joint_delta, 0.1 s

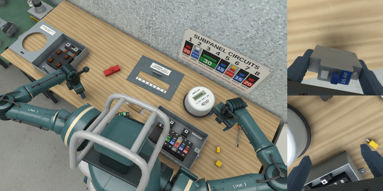R joints 112 49 -119 103 -78 75 68, 462 -241 958, 0 1 -100, -32 -95 -1, 87. L joints 84 114 -101 126 82 -75 -11, 229 475 886, 0 0 -100, -40 -92 0, 75. Torso joints 391. Base. Camera -25 -105 1977, 36 22 -91, 55 -83 1

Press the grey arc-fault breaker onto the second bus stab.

R502500501500502502499500 L527519596526563395490490 T498
